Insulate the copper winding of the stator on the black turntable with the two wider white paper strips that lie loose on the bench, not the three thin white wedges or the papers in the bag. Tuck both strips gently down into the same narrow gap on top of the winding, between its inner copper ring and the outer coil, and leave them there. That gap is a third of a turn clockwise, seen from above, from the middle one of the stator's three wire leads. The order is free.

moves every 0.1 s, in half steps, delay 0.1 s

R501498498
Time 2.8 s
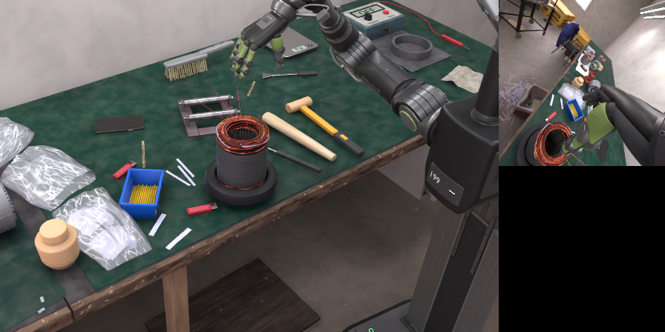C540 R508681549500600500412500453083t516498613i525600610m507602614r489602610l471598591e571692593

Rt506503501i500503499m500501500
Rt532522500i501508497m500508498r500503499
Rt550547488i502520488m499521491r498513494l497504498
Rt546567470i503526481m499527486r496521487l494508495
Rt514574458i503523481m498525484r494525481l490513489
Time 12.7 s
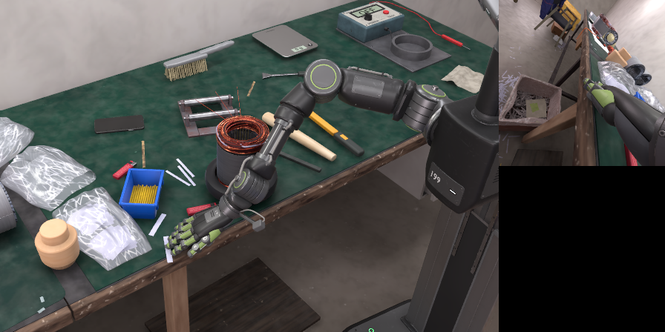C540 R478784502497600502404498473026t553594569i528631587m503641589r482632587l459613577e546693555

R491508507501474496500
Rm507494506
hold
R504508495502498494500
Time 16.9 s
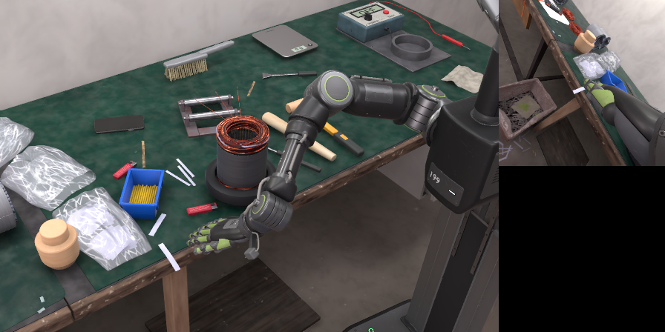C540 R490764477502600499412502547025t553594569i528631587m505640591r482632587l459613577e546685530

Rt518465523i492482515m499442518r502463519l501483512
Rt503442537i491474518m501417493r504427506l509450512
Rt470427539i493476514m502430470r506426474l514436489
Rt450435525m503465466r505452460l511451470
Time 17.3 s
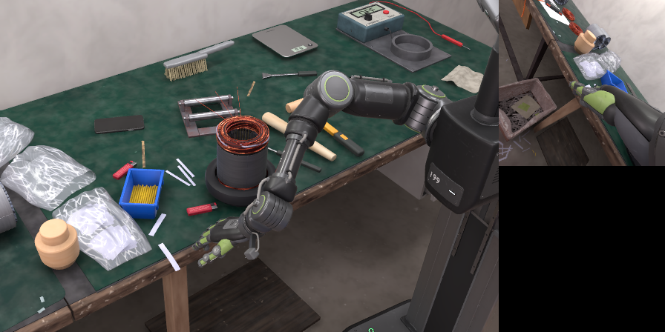C540 R490764478502600499412502547019t570565589i521615601m503585608r483594606l462593590e546685530

Rt459461510l510480470
Rt477478499m500498494r500497489l505497487
Rt488490497m500499495r500499495l502500495
R503502499m500500496l501500497
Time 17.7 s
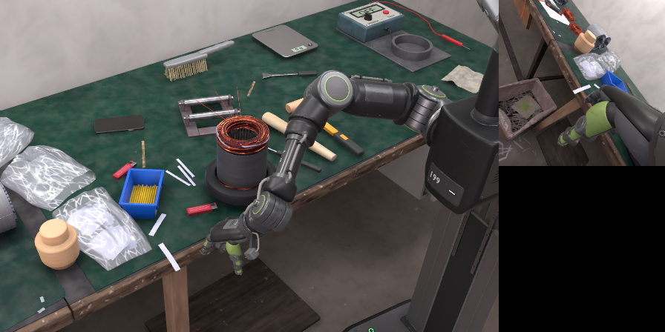C540 R490764478502600499412502547055t524504615i518600609m506550575r488546567l474544561e546685530

R503514499t495497499e499518502
R502530501l500500499e499534502
R502546501e499548502
R500554500e499552497
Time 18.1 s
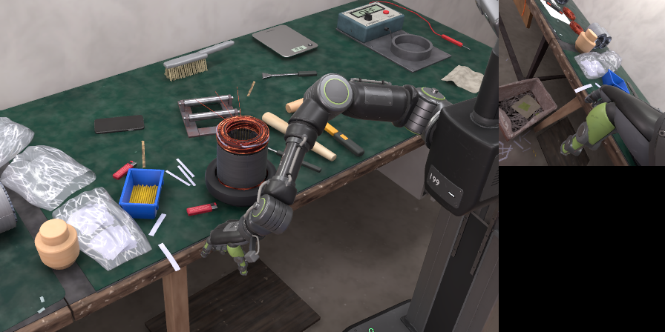C540 R490767477502600499412502547061t516498613i517600609m506550571r488546564l474544558e546688530

R503552499e499550497
R503544499e500546500
R503544499e500546500
R503544499e500546500
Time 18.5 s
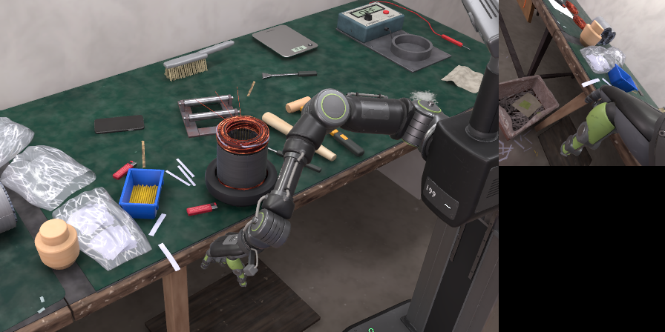C540 R490778477502600499412502547061t516497613i517600609m506550571r488546564l474544558e546698530

R503542499e500542500
R503536499e500540500
R502536501e499540502
R502530501e501538503
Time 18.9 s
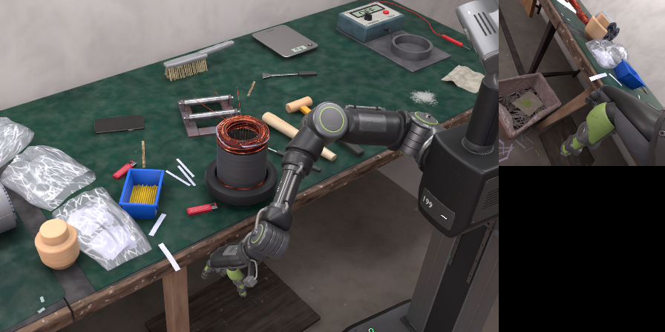C540 R490787477502600499412502547061t516497613i517600609m506550571r488546564l474544558e546708530

R502518501e501528503
R503504499
hold
hold
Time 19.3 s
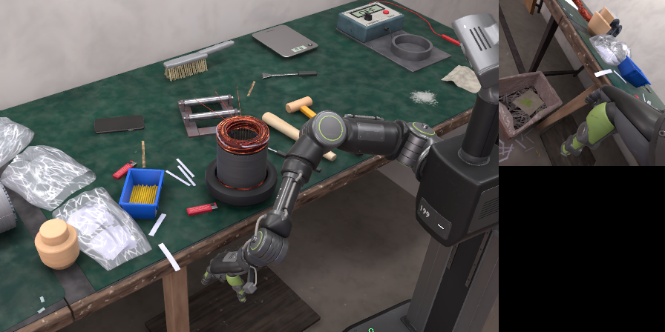C540 R490791478502600500411502546061t516497613i517600609m506550571r488546564l474544558e546712530

hold
hold
R494494498510498512500t500504500i499497501
R488490498521498525500t500510500i499492502
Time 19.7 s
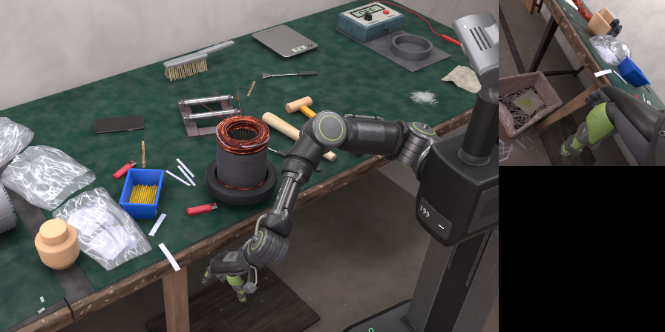C540 R490790478501600500411501547061t516498613i517600609m506550571r488546564l474544558e546712530

R482486496528496532500t500512500i499490503
R482486496528496532500t500511500i500490502
R482488496526496533500t500511500i500492502
R484488496526498533500t500511500i500492501
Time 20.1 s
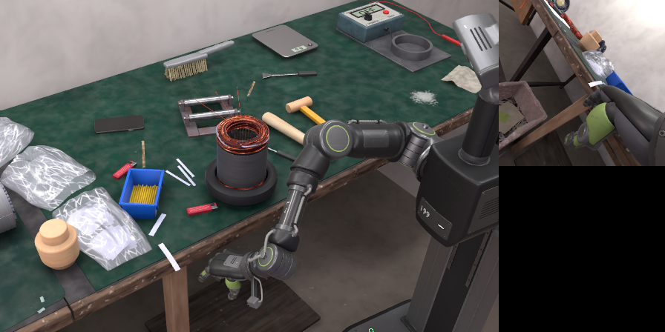C540 R486788477481597517413476542043t516510613i517589612m506550571r488546564l474544558e548712522

R484490496526498533500t500510500i500493501
R482490496528498532500t500508500i500491501e516530459
R482490497528496532500t500507500i501493501e514534463
R484490498528496532500t500508500i501491500e514540463
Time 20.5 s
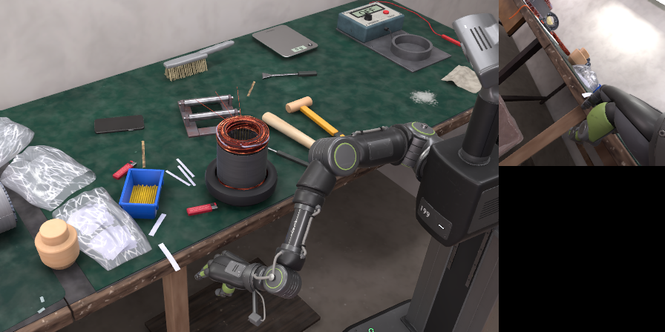C540 R481786477461586534420450534027t516521614i517580613m506550571r488546564l474544558e551716513

R484490498526496533500t500510500i501490500
R482490497526498533500t501508498m500500499r500500499l500500499
R481490499526498533500t500501500i500501500m501500500l500499500
R482492497528496532500t500502500i500498500l500499500
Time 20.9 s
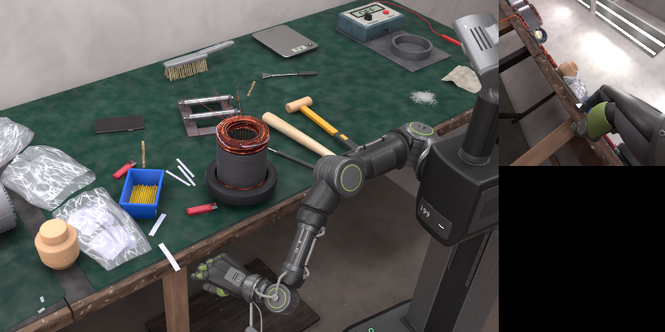C540 R477784477443568547433429521013t517531613i518570613m506550570r488546563l474544558e554724506

R481492499528496532500t500509497i501489498m500500499l500500499
R484492498527496531500t503525490i504475493m500500498r500500498
R485494499522496527500t500502500i500498500m499500500r500500501l500501500
R488494498517498523500t499492503i498510502m500500501r500500501l500500501
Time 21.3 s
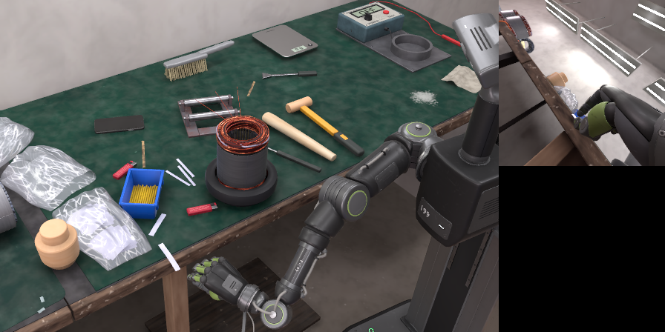C540 R473782477430545556449414505000t517544609i520556610m507550569r488546562l474544557e559737501

R489496500514498518500i498512502
R490496509513498516500i499506501e530578511
R489494517508498512500
R492494514504498506500
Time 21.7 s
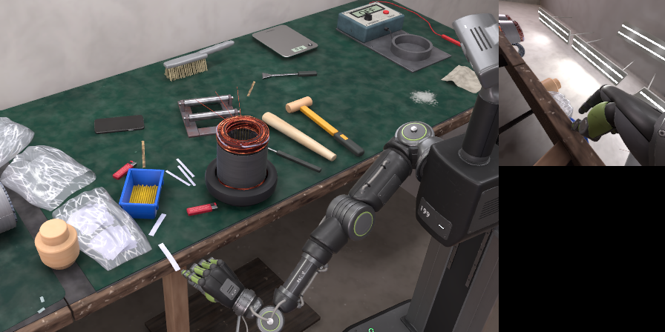C540 R470781478425531559459409496010t516533613i518569613m507550570r488546563l474544558e564752502

Re492490503
hold
hold
R502498501
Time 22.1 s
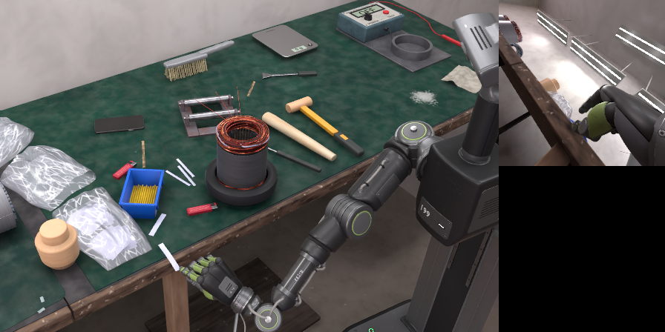C540 R469781479425529559460408495011t516532613i518569613m507550570r488546564l474544558e564753503

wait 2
Re496494499
Re488484498
Re482474497
R502496501e478472496
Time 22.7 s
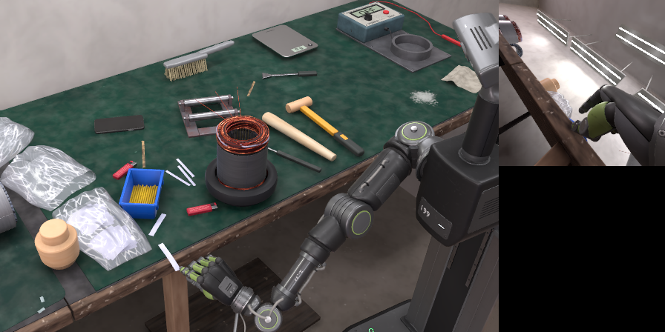C540 R469781479424529559460408495011t516532613i518569613m507550570r488546564l474544558e563752503

Re480474497
Re482478497
Re484484498
Re487488499
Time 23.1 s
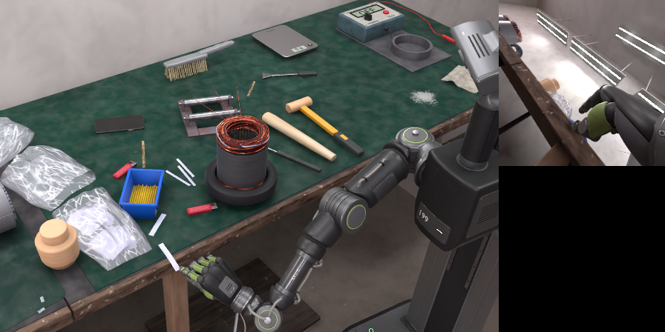C540 R469781479424529559460408495011t516532613i518569613m507550570r488546564l474544558e559747502

Re489492500
Re492494499
Re493498502
Re495500502
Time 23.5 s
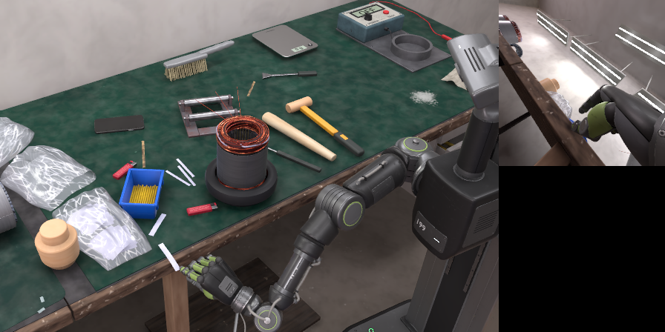C540 R469781479424529559460408495011t516532613i518569613m507550570r488546564l474544558e557745502

hold
R502500501e498504499
Re499506502
hold
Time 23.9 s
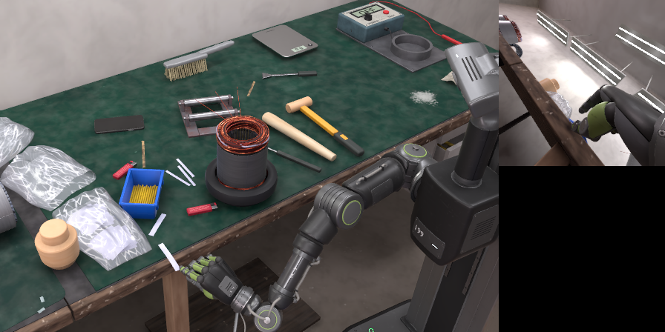C540 R469780480425529559460408495011t516532613i518569613m507550570r488546564l474544558e556744503

hold
hold
hold
hold
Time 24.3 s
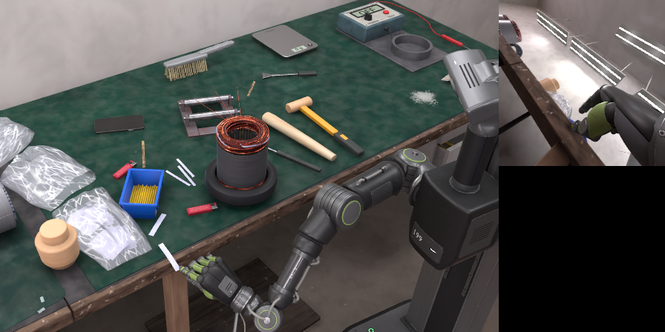C540 R469781480425529559460408495011t516532613i518569613m507550570r488546564l474544558e556745503

hold
R487502512502504511500
R474506522503506520500
R472508530502504518500
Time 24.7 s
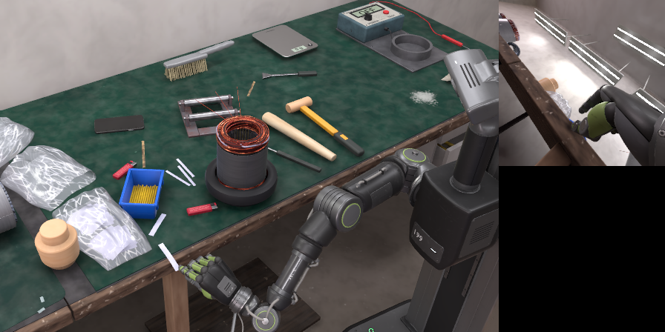C540 R467781481424526560464407495011t516532613i518569613m507550570r488546564l474544558e556747503

R479502528501502509500
R488496519
R497498507
hold
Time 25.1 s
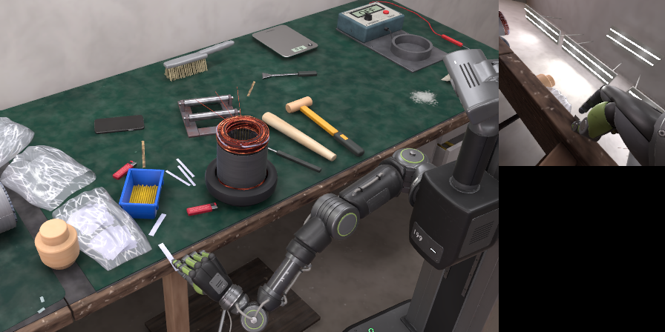C540 R463782486424521562470405494011t516532613i518569613m507550570r488546564l474544558e556754504

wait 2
R501498503
R499498504
R498498506
R498498506
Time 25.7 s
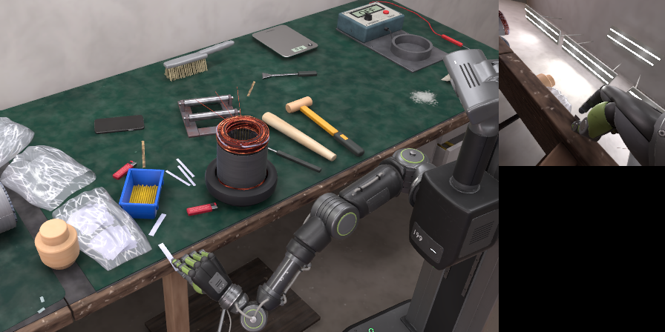C540 R463782486424521562470405494011t516532613i518569613m507550570r488546564l474544558e556754505

hold
hold
hold
Rt507505501i504496500
Rt509515498i504486497
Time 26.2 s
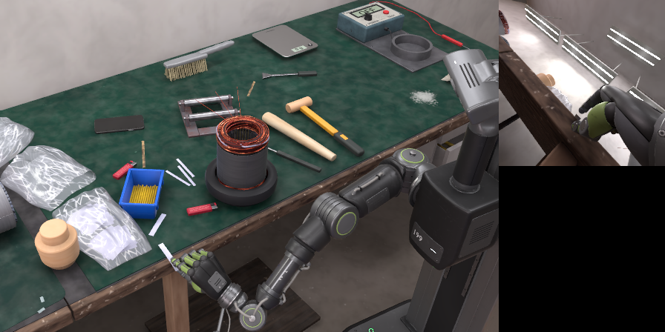C540 R463782487424521562470405494011t516532613i518569613m507550570r488546564l474544558e555754505

Rt508517497
Rt505518495i503491498
hold
hold
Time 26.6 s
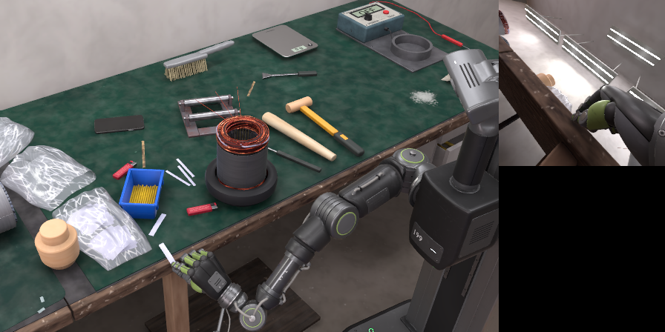C540 R463782487424521562470405494000t525545612i524559612m507550570r488546564l474544558e555754505

hold
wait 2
R502494501
R502486501e497488501
R502472501e497476501
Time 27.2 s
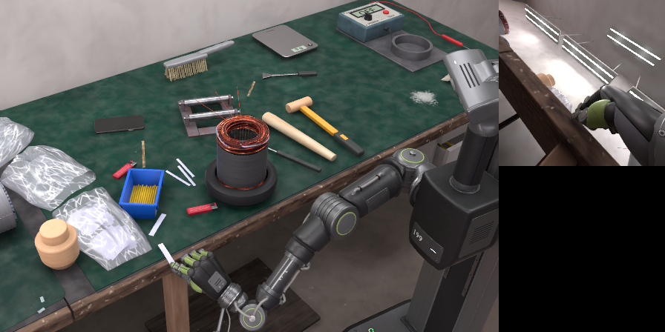C540 R463781487424521562469405494000t526546612i525560612m507550570r488546564l474544558e555754505

R503460499e499464502
R503448499e500452500
R503440499e500442500
R502436501e498438499
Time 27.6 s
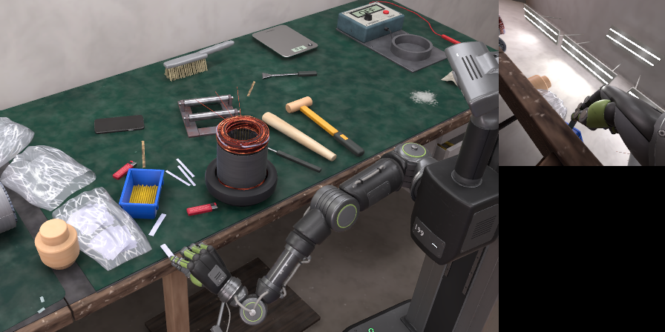C540 R463773487424521562470405494000t526546612i525560612m507550570r488546564l474544558e555744505

R503444499e500446500
R502452501e499454502
R503452499e500454500
R502450501e500452500
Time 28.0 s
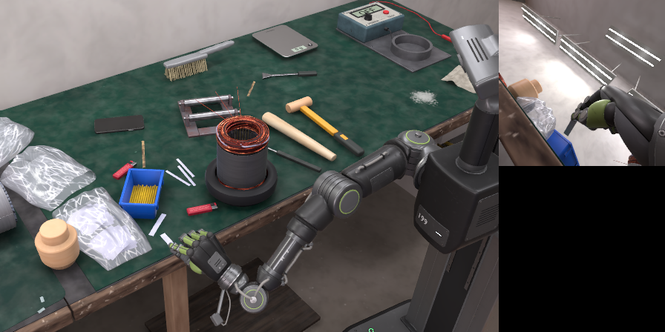C540 R463764487424521561470405494000t526546612i525560612m507550570r488546564l474544558e555736505

R503452499e501456498
R503458499e500462500
R503460499e501464498
R502454501e500456500
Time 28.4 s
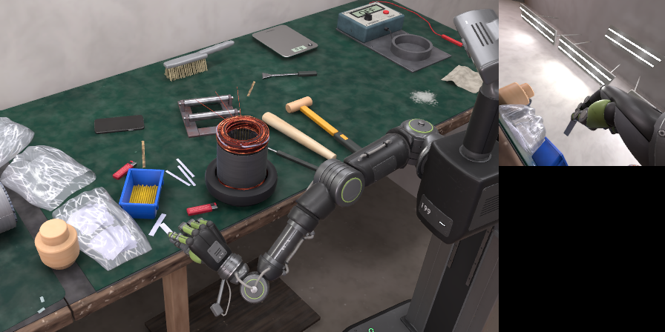C540 R463755486424521561470405494000t526546612i525560612m507550570r488546564l474544558e555727505

R502458501e502458501
R502456501e500460500
R502456501e500460500
R503452499e501454503
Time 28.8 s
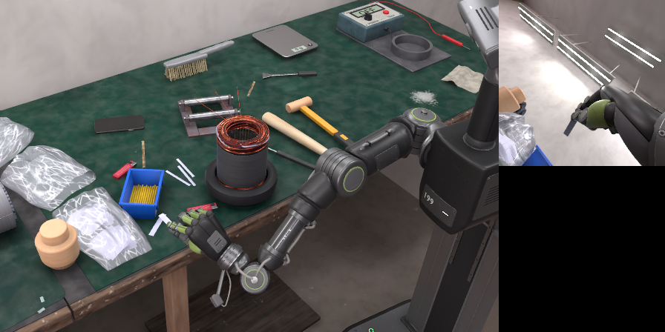C540 R463747487424521562469405494000t526546612i525560612m507550570r488546564l474544558e555719505

R504456500e500458500
R503466499e502470501
R502480501e503484499
hold
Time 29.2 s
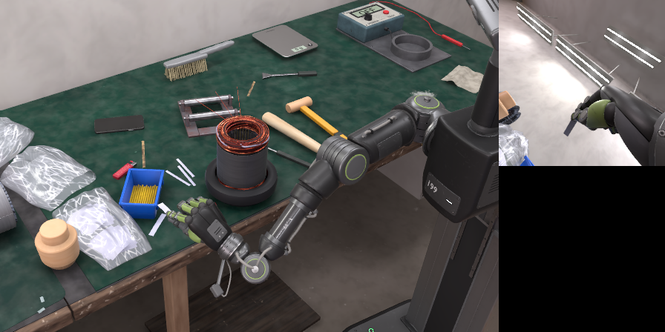C540 R463739487424521562470405495000t526546612i525560612m507550570r488546564l474544558e555711505

hold
hold
hold
hold
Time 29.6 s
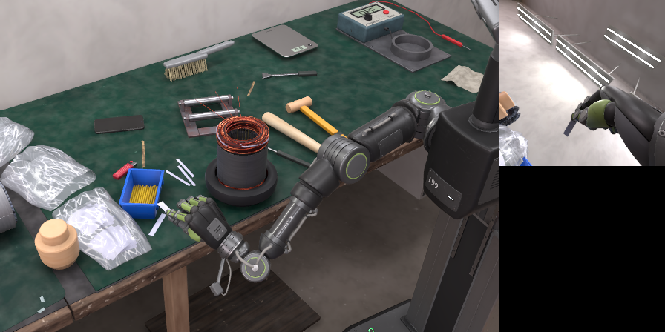C540 R463738487424521561469405494000t526546612i525560612m507550570r488546564l474544558e555711505

R515490510490496492500
R531482520479494481500
R545474528471492474500
R548476531470492472500
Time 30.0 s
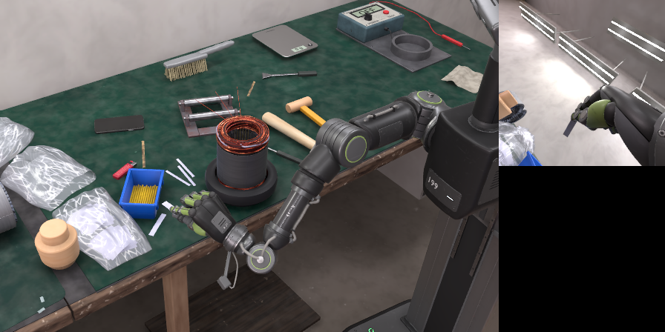C540 R466737489424531557463407501000t526546612i525560612m507550570r488546564l474544558e554701507

R548478531470490472500e500392562
R546478530470490472500
R546478530470490472500
R546476530468492471500
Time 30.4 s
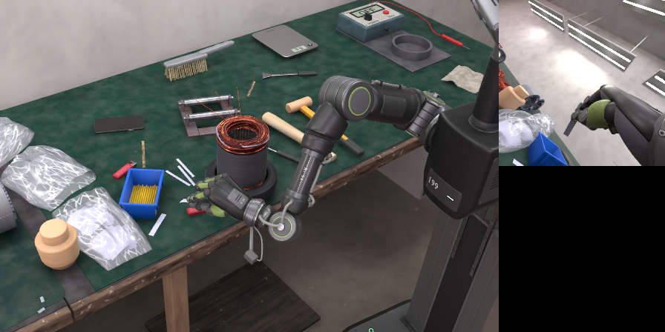C540 R475734494429555543446417516000t526546612i525560612m507550570r488546564l474544558e554679517

R546478530470492472500
R546480530470490472500
R546480532471490470500t500508497
R543478533471492470500e525468610
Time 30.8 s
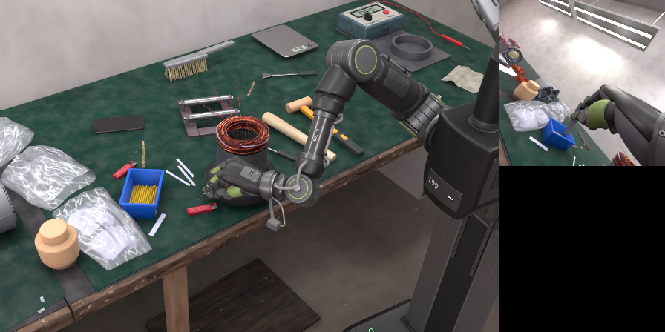C540 R484731500439575525430434527000t526547612i525560612m507550570r488546564l474544558e558665534

R538470540470492472500
R535460548470492472500
R534448558470490472500
R532440561472490472500e548548655
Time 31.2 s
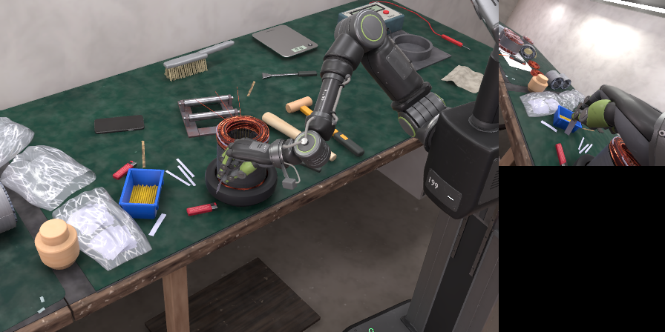C540 R491725508454589505417455534000t526547612i525560612m507550570r488546564l474544558e564660557

R527444553476492478500e520604646
R518456543481494482500e495634614
R512464537485496484500e491626574
R511464538485496484500e499608549
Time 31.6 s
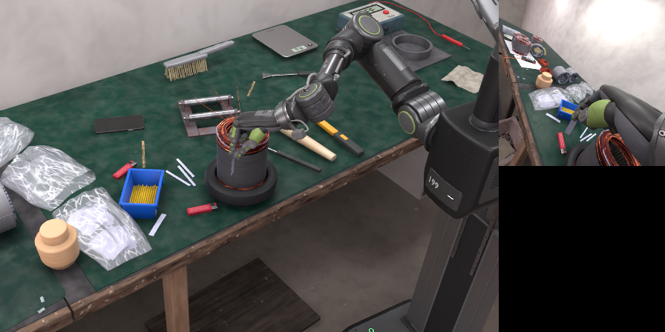C540 R497715517467594488410473534000t525547612i525561612m507550570r488546564l474544558e570676584

R517456545482496480500e504598536
R521450551480494480500
R520458548481494482500
R513470533486496486500
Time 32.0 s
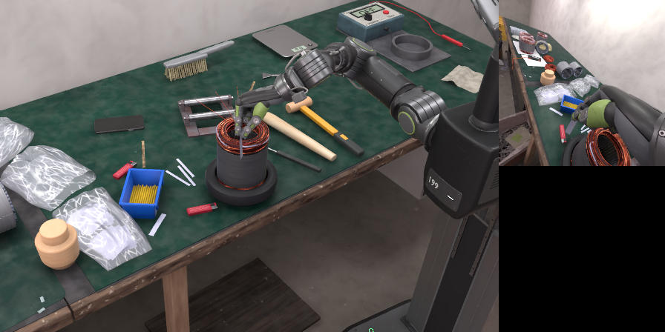C540 R500707526480595474406489533000t525547612i525561612m507550570r488546564l474544558e570696592

R507484515
R503492503
hold
hold
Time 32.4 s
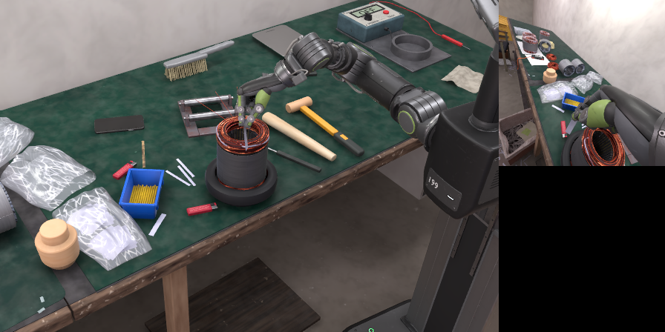C540 R502704529485594470405495532000t525547612i525561612m507550570r488546564l474544558e571701593

hold
hold
hold
R501500496
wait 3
Rm498494500
Rm498497502
Rm498498503
